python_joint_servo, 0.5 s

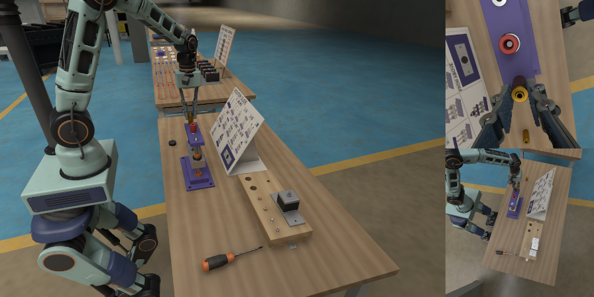R joints -16 18 20 107 -7 57 128, 404 241 260, 0 0 -100, -100 -3 0, 22. Torso joints 358. Base. Camera 278 -740 699, 22 82 -53, 96 -26 0
arm.servo_j([-0.274, 0.310, 0.353, 1.870, -0.128, 0.988, 2.226])
arm.gripper.move(0.022)
torso.move(0.358)
base.move(0.000, 0.000, 0.000)

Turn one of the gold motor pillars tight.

arm.servo_j([-0.243, 0.314, 0.390, 1.872, -0.140, 0.986, 2.110])
arm.gripper.move(0.032)
